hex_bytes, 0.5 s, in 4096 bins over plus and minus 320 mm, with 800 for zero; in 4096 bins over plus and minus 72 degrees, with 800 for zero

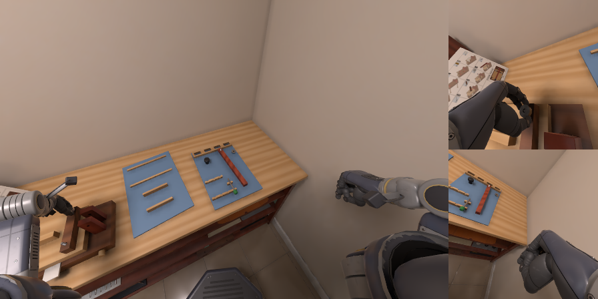R 365 441 224, 0 100 -1, -9 1 100, 0, tips 21 44 80, 17 48 124, 6 44 75, -10 40 66, -22 38 59. L -604 581 236, 1 100 0, 84 0 -54, 18, tips 15 -31 123, 24 -65 125, 5 -64 124, -10 -40 61, -21 -40 54. Base. Camera 702, 0 72 70, 100 0 0

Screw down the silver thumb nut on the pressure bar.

8027FF7FF800800800FFF8008008008008008008008008008008008008008008007FC7FF8077F87FDDE9F587FD80B80A7FE7F78088017F58068017FA7F17FA7FB7F0800800800
